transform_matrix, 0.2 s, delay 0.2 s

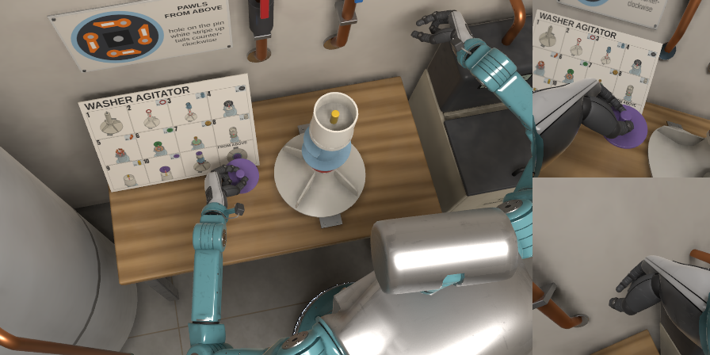R 569 -377 392, 67 47 -57, 58 -82 0, 7, tips 15 31 124, 15 62 126, 7 44 74. L 557 123 136, 13 -80 -58, -99 -16 0, 9, tips 15 -30 124, 16 -63 125, 7 -45 63. Base. Camera 109 316 1541, 27 -17 -95, -52 -86 0
right matrix: 0.468 0.575 0.671 0.569 0.329 -0.818 0.472 -0.377 0.820 0.000 -0.572 0.392; gripper: 0.007; thumb: 0.015 0.031 0.124; index: 0.015 0.062 0.126; middle: 0.007 0.044 0.074
left matrix: 0.090 -0.988 0.128 0.557 -0.576 -0.157 -0.803 0.123 0.813 -0.001 -0.583 0.136; gripper: 0.009; thumb: 0.015 -0.030 0.124; index: 0.016 -0.063 0.125; middle: 0.007 -0.045 0.063
base: 0.000 0.000 0.000

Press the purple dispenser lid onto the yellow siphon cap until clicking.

right index: 0.016 0.062 0.126; middle: 0.007 0.044 0.073
left matrix: 0.076 -0.991 0.106 0.550 -0.578 -0.130 -0.806 0.087 0.813 0.000 -0.583 0.245; gripper: 0.000; thumb: 0.016 -0.040 0.122; index: 0.017 -0.053 0.123
